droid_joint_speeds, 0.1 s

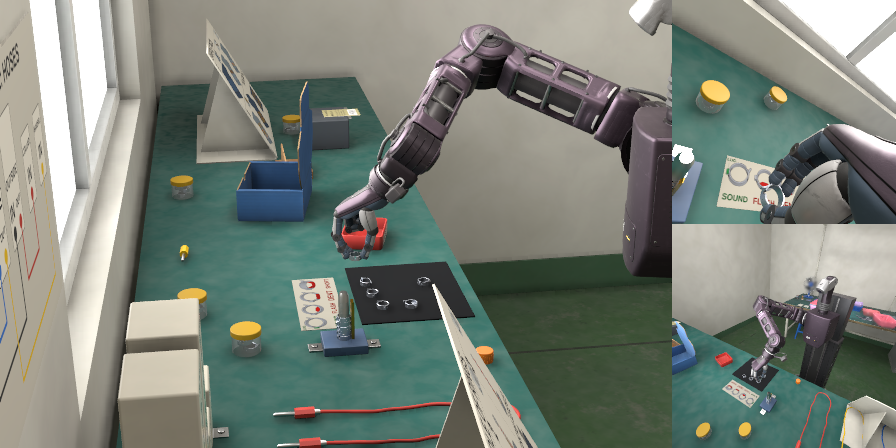R joints 114 19 -118 102 70 -70 101, 541 -21 131, -1 0 -100, 98 -22 -1, 15, tips 13 24 104, 20 52 105, 5 51 105, -9 34 50, -18 34 45. Torso joints 563. Base. Camera 332 1583 819, 14 -92 -37, -99 -14 -2

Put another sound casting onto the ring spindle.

[0.14, -1.06, -0.33, -1.02, 0.92, -0.37, 0.84, 1.00, 0.000, 0.000, 0.000, 0.000, 0.000, 0.000, 0.000, 0.000, 0.000, 0.000, 0.000, 0.000, 0.000, 0.000, 0.000, -0.002, 0.000, 0.000, 0.00]
